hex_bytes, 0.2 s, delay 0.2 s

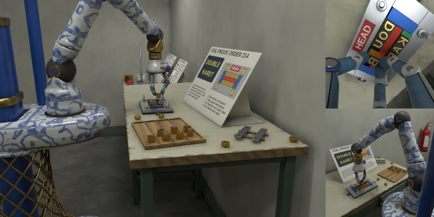R -37 286 1337, -1 100 -1, -99 -1 -15, 14, tips 0 -28 146, 7 5 147, -8 4 148. Base. Camera 359, 0 26 96, 100 2 0

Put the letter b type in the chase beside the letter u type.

7FD806807800800800FFD800800800800800800800800800800800800
